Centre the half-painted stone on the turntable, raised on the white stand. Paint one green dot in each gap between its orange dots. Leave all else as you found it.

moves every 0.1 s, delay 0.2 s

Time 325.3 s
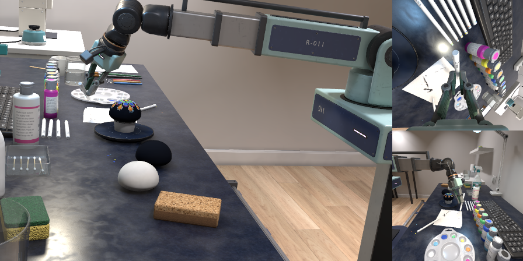C516 R438581602455587520424450542008e489533590

R503488564467522514500
R503492564468520512500
R503497561470518510500
R503505554475515508500
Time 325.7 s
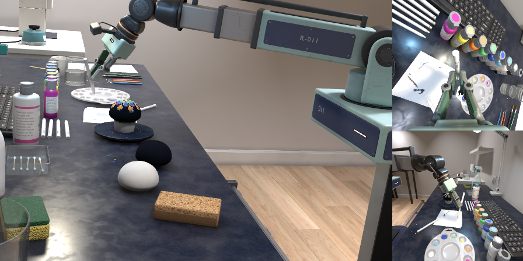C516 R438577624444583500447463576008e494532618

R503512546481512506500
R502514533487508504500
R502513522
R501508511497502501500
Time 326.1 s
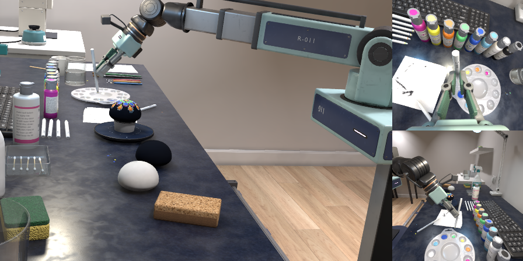C516 R438580640437577489462482591008e498537637

R501504505499501500500
R500502501
hold
hold
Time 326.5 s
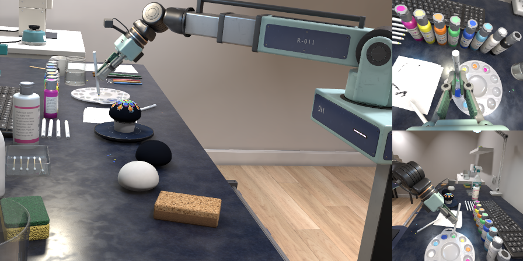C516 R439582643436576488464484592008e498539640

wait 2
R500502500
R500505500
R500509500
R500511500
R500510500
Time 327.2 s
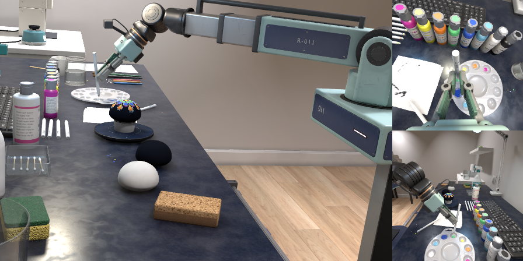C516 R439583643436576488464484592008e498540640

R500507500
R500504500
hold
hold
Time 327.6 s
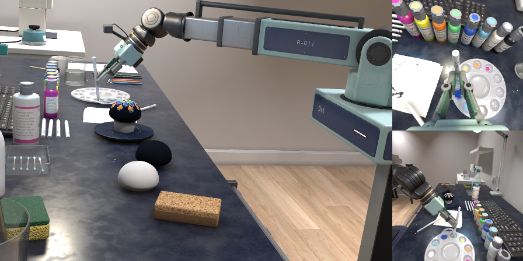C516 R439586643436576488464484592008e498542640

hold
R500495500
R501490497500499500500
R503483489501498500500
R506478478503497500500
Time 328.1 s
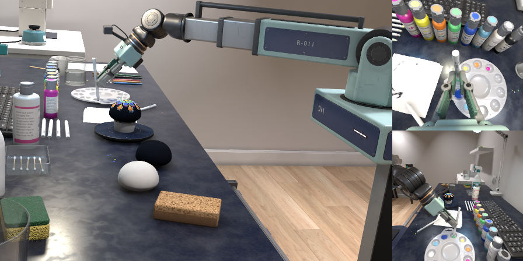C516 R439586643436576488464484592008e498542640

R511476464506496500500
R514477451509495500500
R517478443510494500500
R518479440510493500500
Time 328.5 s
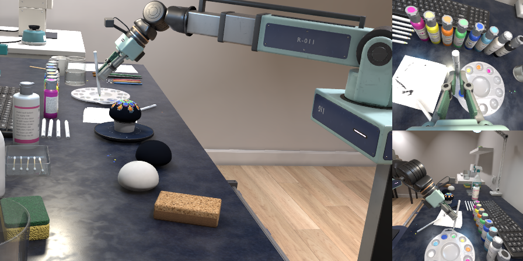C516 R441579635437577489460480590008e501535630

R518479439510493500500
R518480439510493500500
R518480438511493499500
R518481438511493499500
